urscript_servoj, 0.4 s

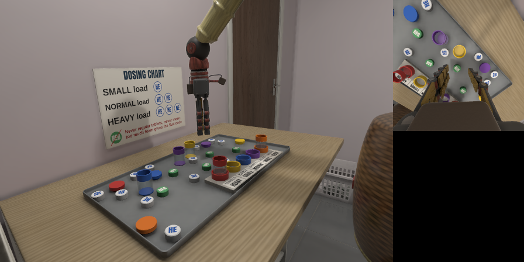R joints -12 31 25 80 0 45 -39, 662 136 119, -1 -1 -100, 79 -62 0, 53. Torso joints 301. Camera 108 681 316, 71 -66 -26, -69 -72 -5
servoj([-0.2135, 0.5362, 0.4370, 1.3907, -0.0067, 0.7797, -0.6861])
rq_move(152)
set_torso([0.301])

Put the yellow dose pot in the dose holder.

servoj([-0.2458, 0.6489, 0.3999, 1.2682, 0.0061, 0.8218, -0.7993])
